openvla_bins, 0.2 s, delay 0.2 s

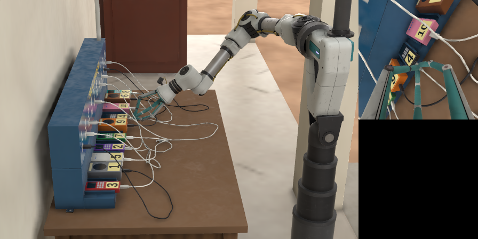R -188 -12 2499, -79 57 22, 61 72 33, 2, tips 0 -2 195, 10 2 198, -10 3 198. Base. Camera 1052, 0 -91 -40

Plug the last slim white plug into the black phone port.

125 128 128 128 128 128 20 128 128 128 128 128 128 128 128 128 128 128 128
